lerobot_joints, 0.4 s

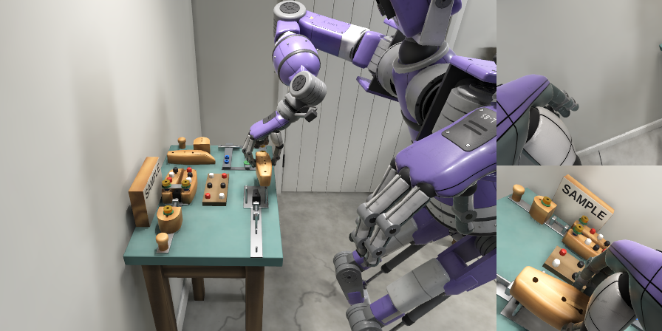R joints 138 39 -120 143 -134 79 -67, 404 -82 103, 0 1 -100, 100 2 0, 36, tips 15 21 124, 24 72 125, 6 72 125, -10 42 56. L joints 129 120 -53 128 102 -93 21, 269 441 332, 0 0 -100, -98 -18 0, 96, tips 15 12 123, 21 -106 124, 4 -106 125, -13 -107 122. Torso joints 364. Base. Camera 438 709 573, 1 -85 -52, -100 -1 0
{"right_j1.pos": 138.0, "right_j2.pos": 38.5, "right_j3.pos": -119.7, "right_j4.pos": 143.2, "right_j5.pos": -134.3, "right_j6.pos": 78.8, "right_j7.pos": -67.2, "right_grip.pos": 37, "right_thumb_x.pos": 15.3, "right_thumb_y.pos": 21.4, "right_thumb_z.pos": 124.1, "right_index_x.pos": 24.0, "right_index_y.pos": 72.4, "right_index_z.pos": 125.0, "right_middle_x.pos": 6.2, "right_middle_y.pos": 72.4, "right_middle_z.pos": 125.0, "right_ring_x.pos": -10.1, "right_ring_y.pos": 42.2, "right_ring_z.pos": 55.8, "left_j1.pos": 129.2, "left_j2.pos": 119.6, "left_j3.pos": -52.6, "left_j4.pos": 127.9, "left_j5.pos": 102.3, "left_j6.pos": -92.6, "left_j7.pos": 21.0, "left_grip.pos": 100, "left_thumb_x.pos": 15.1, "left_thumb_y.pos": 12.0, "left_thumb_z.pos": 123.1, "left_index_x.pos": 21.1, "left_index_y.pos": -105.7, "left_index_z.pos": 124.2, "left_middle_x.pos": 4.0, "left_middle_y.pos": -106.2, "left_middle_z.pos": 125.3, "left_ring_x.pos": -12.5, "left_ring_y.pos": -106.9, "left_ring_z.pos": 121.5, "t1.pos": 364.2, "forward.pos": 0.0, "left.pos": 0.0, "turn_left.pos": 0.0}

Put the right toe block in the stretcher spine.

{"right_j1.pos": 137.5, "right_j2.pos": 39.0, "right_j3.pos": -120.2, "right_j4.pos": 143.6, "right_j5.pos": -135.0, "right_j6.pos": 78.9, "right_j7.pos": -67.0, "right_grip.pos": 22, "right_thumb_x.pos": 17.1, "right_thumb_y.pos": 45.9, "right_thumb_z.pos": 116.5, "right_index_x.pos": 22.6, "right_index_y.pos": 58.9, "right_index_z.pos": 122.0, "right_middle_x.pos": 6.0, "right_middle_y.pos": 59.7, "right_middle_z.pos": 121.0, "right_ring_x.pos": -10.1, "right_ring_y.pos": 42.2, "right_ring_z.pos": 55.7, "left_j1.pos": 129.2, "left_j2.pos": 119.5, "left_j3.pos": -52.5, "left_j4.pos": 128.0, "left_j5.pos": 102.3, "left_j6.pos": -92.7, "left_j7.pos": 21.0, "left_grip.pos": 100, "left_thumb_x.pos": 15.1, "left_thumb_y.pos": 12.0, "left_thumb_z.pos": 123.1, "left_index_x.pos": 21.1, "left_index_y.pos": -105.7, "left_index_z.pos": 124.2, "left_middle_x.pos": 4.0, "left_middle_y.pos": -106.2, "left_middle_z.pos": 125.3, "left_ring_x.pos": -12.5, "left_ring_y.pos": -106.9, "left_ring_z.pos": 121.5, "t1.pos": 364.2, "forward.pos": -0.2, "left.pos": -0.2, "turn_left.pos": 0.0}
